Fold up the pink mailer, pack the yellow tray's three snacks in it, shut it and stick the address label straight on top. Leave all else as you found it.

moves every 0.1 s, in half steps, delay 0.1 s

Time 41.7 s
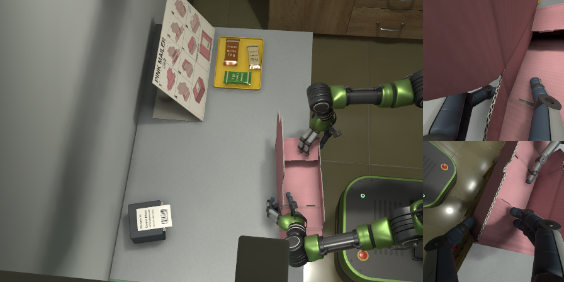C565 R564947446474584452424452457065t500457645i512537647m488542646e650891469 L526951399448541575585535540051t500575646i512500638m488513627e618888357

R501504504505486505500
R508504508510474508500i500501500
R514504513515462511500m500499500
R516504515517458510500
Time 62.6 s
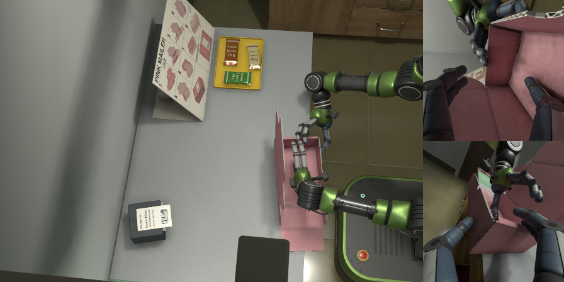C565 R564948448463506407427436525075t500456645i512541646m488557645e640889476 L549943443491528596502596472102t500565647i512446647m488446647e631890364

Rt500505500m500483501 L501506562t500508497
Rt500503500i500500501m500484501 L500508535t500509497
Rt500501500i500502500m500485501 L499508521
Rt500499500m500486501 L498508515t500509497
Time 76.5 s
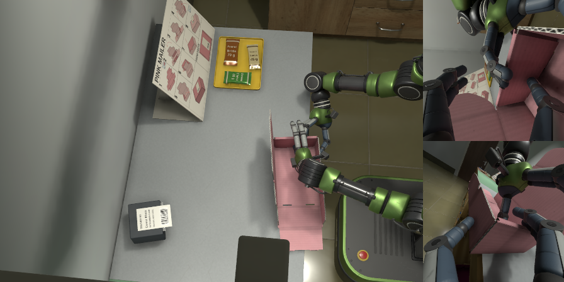C565 R563949448463507407427437525076t500456646i512542647m488557645e639889476 L549939454487529595504596472106t500569646i512446647m488446647e630890366

Rt500503500i500499500m500484501 Lt500496501
Rt500504500i500498500m500483501
Ri500497500
Rt500502500i500499500 Lt500496501
Rm500484501
Rt500500499i500502500m500485501
Rt500499500m500486501
Rt500499500i500503500
Rm500487501
Rt500501500i500500499m500485501
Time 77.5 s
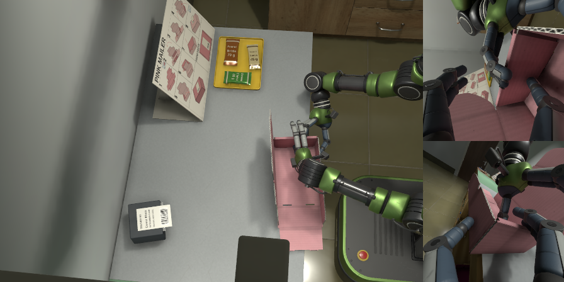C565 R563949448463506407427437525076t500456645i512542646m488557645e639889476 L549939455487529595504596472105t500569646i512446647m488446647e630890366

Rt500504500i500497500m500483501
Rt500506500i500496500m500482501
Rt500505500
Rt500502500i500499500m500484501
Rt500500499i500502500m500485501
Rt500499500i500503500m500486501
Rt500499500i500503500
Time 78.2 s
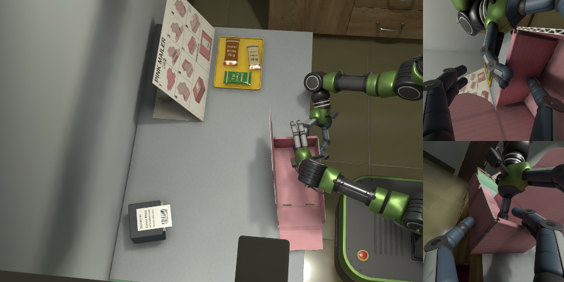C565 R563949448463507407427437525075t500457645i512540646m488557645e639889476 L549939455487529595504596472105t500569646i512446647m488446647e630890366

Rt500499500i500503500m500487501
Ri500501500m500486501
Rt500502500i500499500m500485501
Rt500504500i500497500m500483501 Lt500496501
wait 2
Rt500501500i500501500m500485501
Rt500499500i500502500
Rm500486501
Rt500498500i500502500
Rt500499500
Rt500501500i500500501m500485501
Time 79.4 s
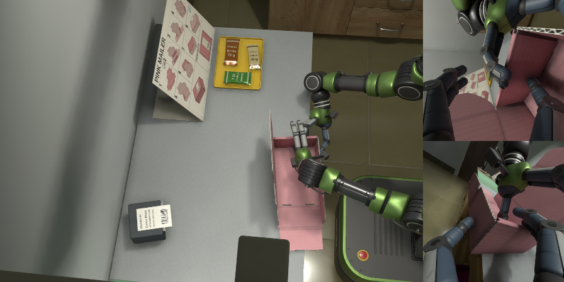C565 R563949448463507408427437525075t500457645i512541647m488557645e639889476 L549939455487528595504596472105t500569645i512446647m488446647e630890366

Rt500503500i500499500m500484501
Rt500505500i500497500m500483501
hold
Rt500503500
Rt500501500i500501500m500485501 L498498490
Rt500499500i500502500 L493500473
Rt500498500i500503500m500486501 L492500442t500496501
L495500411t500499500
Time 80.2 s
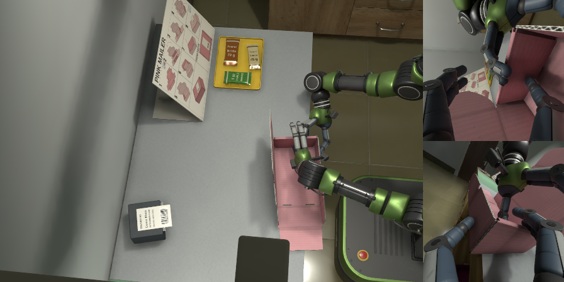C565 R563949449463506407427437525076t500456645i512541647m488557645e639889476 L548939451487528595504596472102t500565646i512446647m488446647e631890365

L497500386t500500499
Rt500503500i500499500m500484501 L500496374t500499499
Rt500505500i500497500m500483501 L501496370t500496500
Rt500506500i500496500m500482501 L501496370t500495500
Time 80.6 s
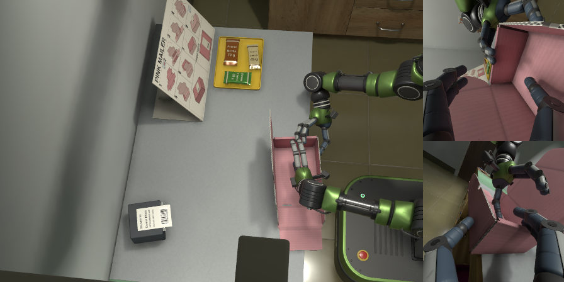C565 R563949448463507407427437525075t500457645i512541647m488557645e639889476 L548938432487528595504596473100t500564646i512446647m488446647e637891361

Rt500503500i500497500m500483501 L503498394t500494500
Rt500501500i500500499m500484501 L500498434t500493500
Rt500499500i500502500m500485502
Rt500498500i500503500m500486501
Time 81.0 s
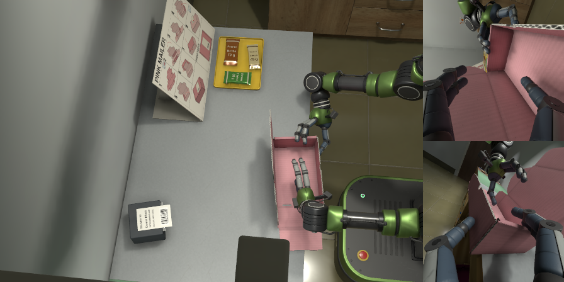C565 R563949448463507407426437525074t500458645i512540646m488557645e639889476 L548938419487527595504596473093t500556646i512446647m488446647e639891360

Rt500498500i500503500
Rt500498500m500486501
Rt500499500
Rt500503500i500498500m500484501
Rt500506500i500496500m500482501
Rt500507500i500495500m500481501
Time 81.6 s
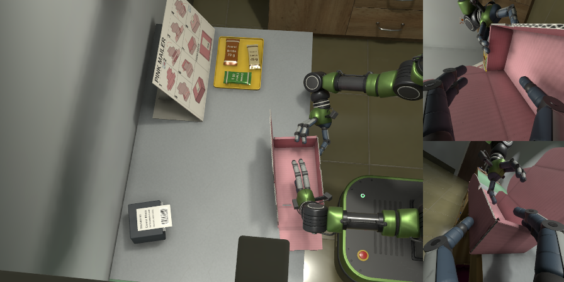C565 R563949448463507407426437525074t500457645i512541646m488557645e639889476 L548938418487528595504596473092t500555646i512446647m488446647e639891360

Rt500503500i500498500m500483501
Rt500500499i500501500m500484501
R500500500500500500500t500499500
Ri500502500
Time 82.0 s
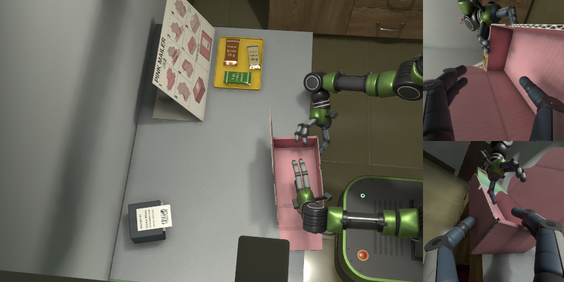C565 R563949448463507407426437525073t500458645i512539646m488557645e639889476 L548938418487528595504596473092t500555646i512446647m488446647e639891360

Rm500485501
Rm500488501
Rt500502500m500489501
Rt500501500i500502500m500490501
R508506498498502492500 L504498499
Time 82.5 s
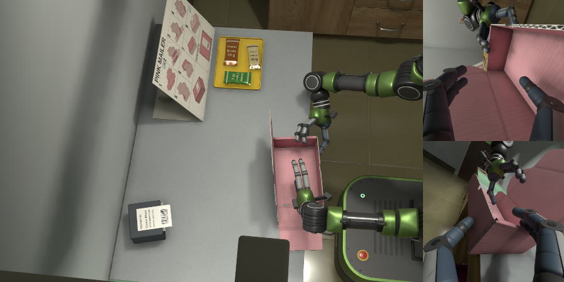C565 R563948449463506407427436525074t500456646i512540646m488554646e639889476 L548938419487528595504596473092t500555646i512446647m488446647e639891360

R510512498497502486500t500499500i500502500m500491501 L506498501
R512512497497502486500t500501500m500490501
Rt500502500i500499500m500487501
Rt500505500i500497500m500482501
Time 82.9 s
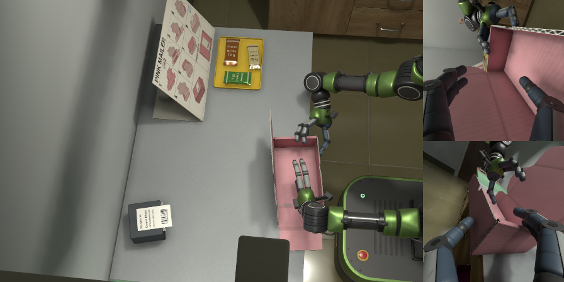C565 R564948448462507408425439526077t500456646i512542646m488558645e639889476 L549938419487528595504596473092t500555646i512446647m488446647e640891360

Rt500506499i500496500m500480501
Rt500497500i500503500m500485501
Rm500482501
Rt500494500m500480501
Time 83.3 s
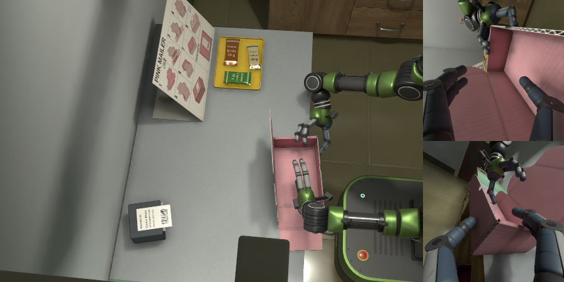C565 R564949448462507408425438526076t500457645i512542646m488558645e640889476 L549938419487528595504596473092t500555646i512446647m488446647e640891360

R500500500500500500500m500477501
Rt500499500m500474501
R502500500m500473500
Rm500474499
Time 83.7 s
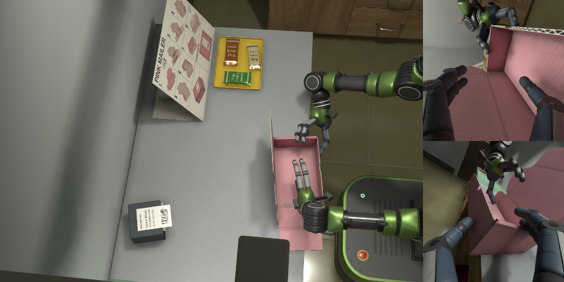C565 R563948448462507408427437525076t500454645i512544646m488552646e640889476 L548938419487528595504596473092t500555646i512446647m488446647e640891360

Rm500475499
R512508497498500492500m500475499
R514516499497500488500t500501500m500476498
R516518498497500486500m500477498
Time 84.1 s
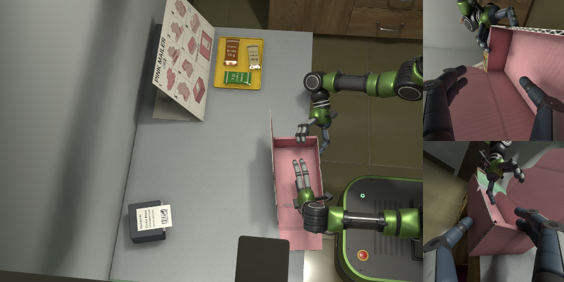C565 R563948448463507407426437525074t500454645i512544646m488547646e640889476 L549938419487528595504596473092t500555646i512446647m488446647e640891360

Rm500476498
hold
Rm500473498
R511516501m500472498
Rm500471498
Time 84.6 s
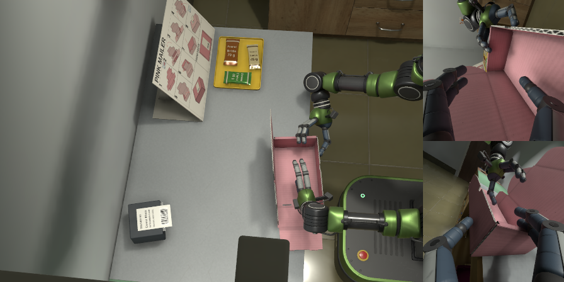C565 R563948448463507407426438525075t500455645i512544646m488549646e640889476 L549938418487528595504596473092t500555646i512446647m488446647e640891360

R513512501t500504500i500496500m500482500 L501498498500500502500
R518490506t500512500i500488500m500484500 L502500481499500506500
R523464509498502490500t500512500i500488500m500486500 L503500460499502511500
R525436508506500499500t500512500i500488500m500487500 L505500443499502513500
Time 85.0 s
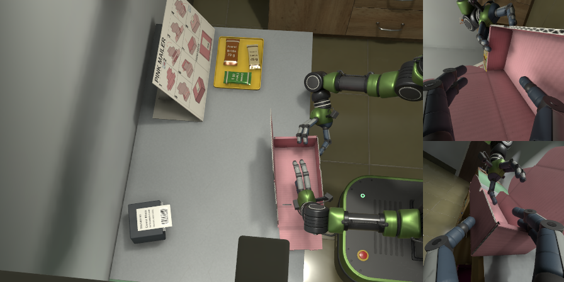C565 R565947449463508407424440525060t500463646i512535646m488544646e642890475 L548938416486527595502596473092t500555646i512446647m488446647e641891360

R522418505519498510500t500498500i500488500m500488500 L507500436499502513500
R516418496530494520500i500490500m500488500 L507500435499502515500
R512426489537490524500i500495500m500488500 L505502435498504515500
R500444484539484525500t500501500i500501500m500496500 L502502434498504515500
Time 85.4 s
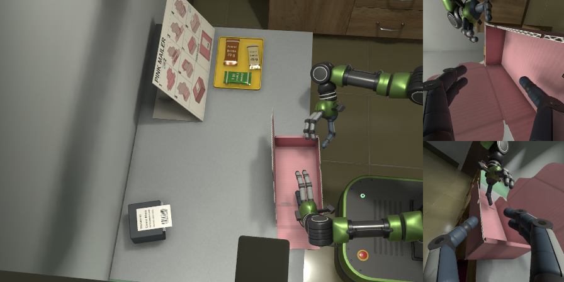C565 R568935449464518408429431514047t500462646i512524646m488529646e652891471 L549938406486527595494596472092t500555646i512446647m488446647e643891360

R489458482539480523500t500515498i500494498m500496499 L503502435497504513500
R478472479536476520500t500503500i500498500m500497500 L505502435498502515500
R471482476535474518500t500508500m500496500 L505502435498502515500
R469488475537472518500m500496501 L505502435498502515500
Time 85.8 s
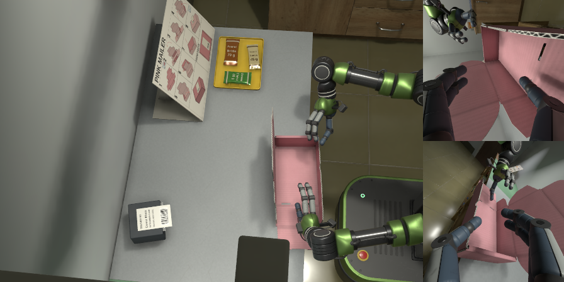C565 R566930446471532410436423493037t500469645i512522646m488526646e654891470 L549939397485527595487595471092t500555646i512446647m488446647e644891360

R469490473537472518500 L503502437498504517500
R469492473537472516500t500505500 L499504445498504519500
R467492473537474516500t500510497i500492498m500492498 L492504452497504521500
R467492473537474516500t500502500i500500501m500500499 L489504462497504521500
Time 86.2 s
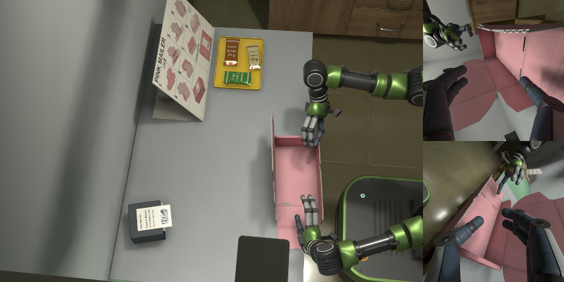C565 R560929441482550415448422465027t500477645i512521646m488521647e646891471 L549939386484526595476592470092t500555646i512446647m488446647e644891360

R467494473539474515500i500501501m500501500 L488506466497504521500
R467500473538474513500i500504501 L487506470497504521500
R467508473540472511500 L487506470497504523500
R464516472539474509500 L485504473496504524500
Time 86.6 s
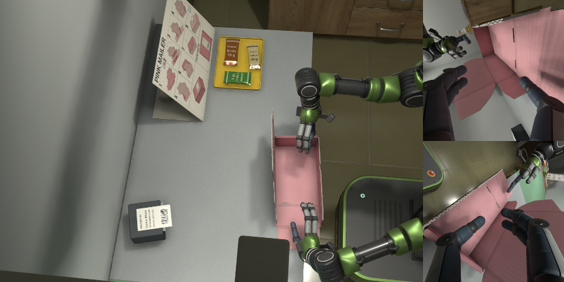C565 R554929437490566426460429442028t500476645i512522647m488522646e639890469 L547940380484526595464588470092t500555646i512446647m488446647e642891360

R464520472539474509500 L483504473497504523500
R464522472538474511500 L476504479497504521500
R467526473538474513500 L467504483497504521500
R467538475537476516500 L455504494498504517500
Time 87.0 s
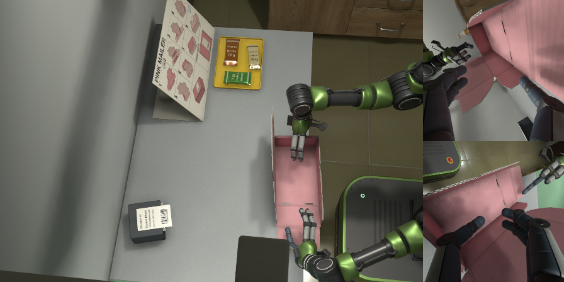C565 R548933433496580440474442423029t500476645i512523647m488522647e631888466 L543941377483525595453583470092t500555646i512446647m488446647e639891359

R471554476532478515500 L445502503497502513500
R482582484522486513500 L441502512499502511500
R494604491512492507500 L443502518498502509500
R501598498 L460500530
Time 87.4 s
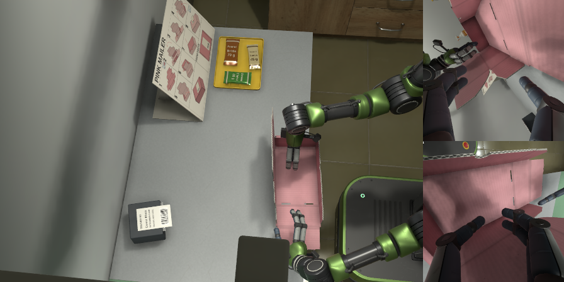C565 R544945430496588452486452413029t500476645i512523647m488522647e628887463 L534942378483525595446579470092t500555646i512446647m488446647e632890356

R504576501 L482500544
R502554501 L499498554
R504542501 L508498556
R504528499 L508498541
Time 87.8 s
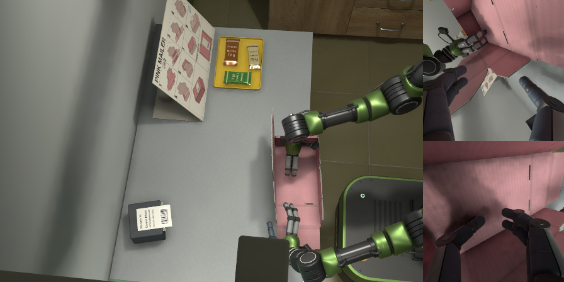C565 R544955430495588453487453413024t500481644i512523647m488522647e628887462 L531942385483525595445578470092t500555646i512446647m488446647e631890357

R504522499t500495502
Rt500491504 L500500508
R503514497t500488505
Rt500485505
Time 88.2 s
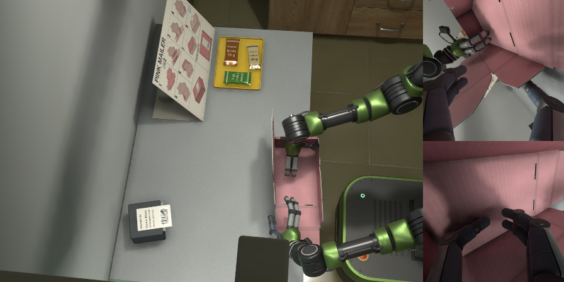C565 R544956431495588453487453413019t500486642i512523647m488522647e628886462 L532942388483525595445578469092t500555646i512446647m488446647e632890358

Rt500482506
Rt500480506 L515500501
Rt500479506 L537500501500504500500
Rt500477506 L561500506
Rt500475506 L573498513500506500500
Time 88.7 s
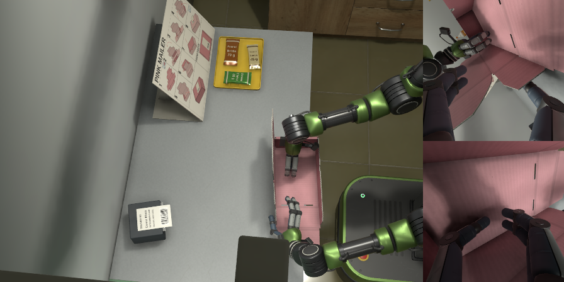C565 R544956430495588453487453413020t500485642i512523647m488522647e627886462 L535942388484525595445578470092t500555646i512446647m488446647e636891358

Rt500474506 L573498527
Rt500472506 L564500542
Rt500471506 L551500557
Rt500470506 L535500568
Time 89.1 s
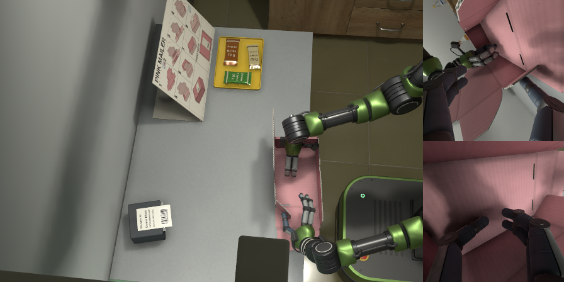C565 R544956430495588453487453413022t500483643i512523647m488522647e627886462 L546942392485526596444578471092t500556646i512446647m488446647e646891361

Rt500469505 L517500576
Rt500469505 L499500579
Rt500468504 L490500566t500499500
Rt500468504 L490500544t500499499
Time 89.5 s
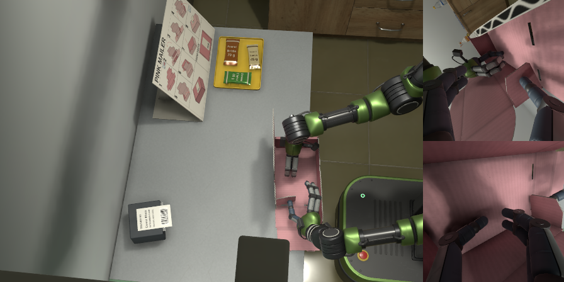C565 R544955430494588453487453413023t500482644i512523647m488522647e627886462 L549942404485526596444578471092t500556646i512446647m488446647e649891360

Rt500467504 L499498511499494494500
Rt500467504 L509494477494486483500
Rt500466503 L517492453491478473500
Rt500465503 L524492438489474466500
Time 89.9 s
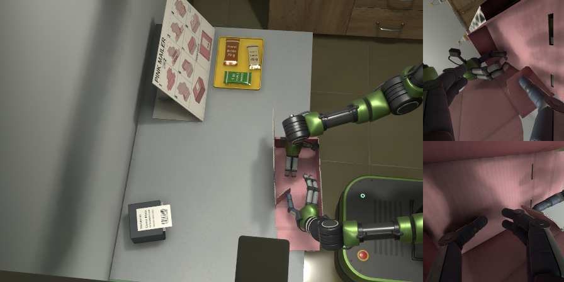C565 R544955430494588453487453413024t500481644i512523647m488522647e627886462 L549941405483528595449580467091t500555645i512446647m488446647e652891360

Rt500465503 L526492432489472464500
Rt500465503 L531494426487472462500t500500501
Rt500465503 L532496420487472462500
Rt500464503 L533498418487472462500
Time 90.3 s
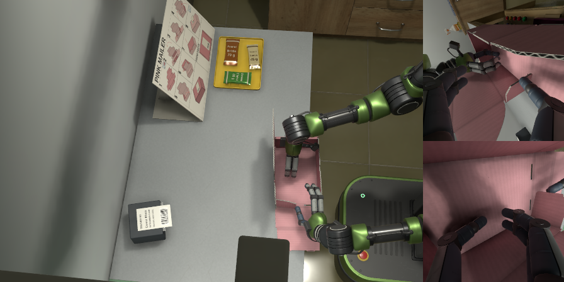C565 R544955429494588453487453413025t500480644i512523647m488522647e627886462 L554940394475538589472585456092t500555645i512446647m488446647e657890362

L537498425487472462500
Rt500464502 L543500440487472462500
L553502462487472462500
L562504485487474462500
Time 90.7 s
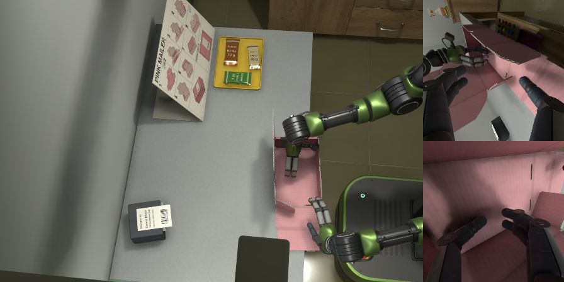C565 R544955429494588453487453413026t500479644i512523647m488522647e627886462 L560940381470550582498585447091t500555646i512446647m488446647e661889364

L558504519489476466500
L545504557491482473500
L514504573493488481500
L474502562
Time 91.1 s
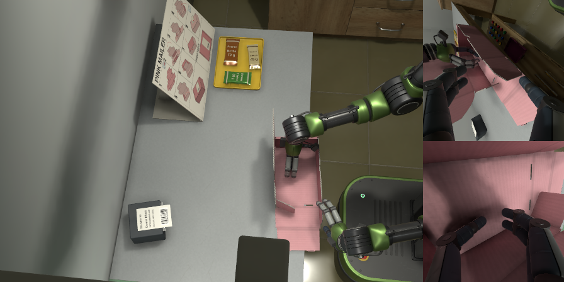C565 R544955429494588453487453413026t500479644i512523647m488522647e627886462 L569941384470560574520580444091t500555646i512446647m488446647e668888362

L443500543
L425500531
L426500535
L432500543
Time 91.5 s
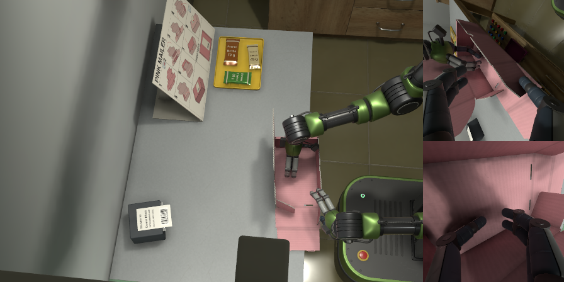C565 R544955429494588453487453413026t500479644i512523647m488522647e627886462 L561941391470562573523579443092t500555646i512446647m488446647e658890359

Rt500465503 L446500557
L459500568
L477500576
L493500580
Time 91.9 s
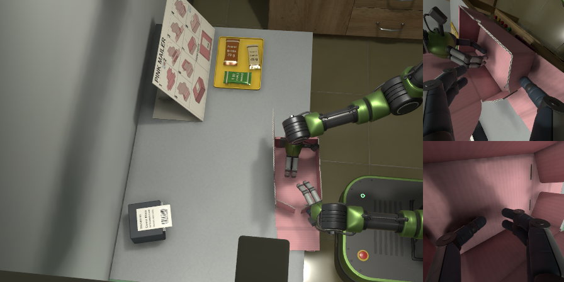C565 R544955429494588453487453413026t500479644i512523647m488522647e627886462 L553941400470562573523579443092t500556646i512446647m488446647e650891359

L504502567
L505500544
L504500499504500501500
L505498443509504504500
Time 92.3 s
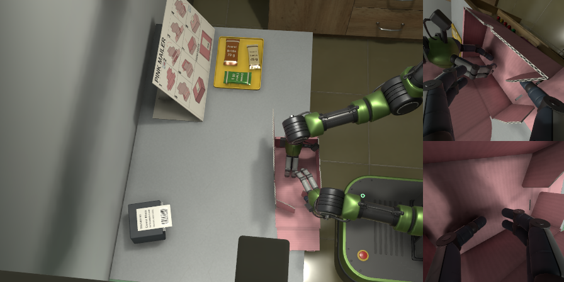C565 R544955429494588453487453413026t500479644i512523647m488522647e627886462 L553941409470562573523579443092t500556646i512446647m488446647e649891358

L519496401520508505500
L543492380529512509500
L561496388540514511500
L570504407544512512500
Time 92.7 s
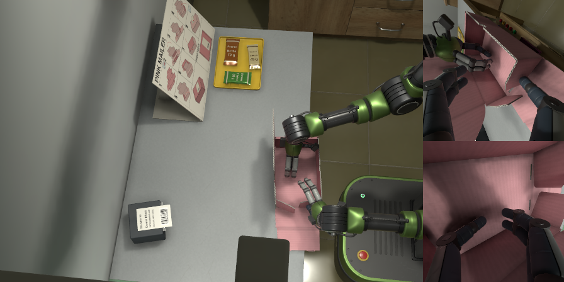C565 R544955429494588453487453413026t500479644i512523647m488522647e627886462 L555940397472554579519584449092t500555646i512446647m488446647e654890360

L569512429548510511500
L567520444549506508500
L552540458547504507500
L528568472543502506500
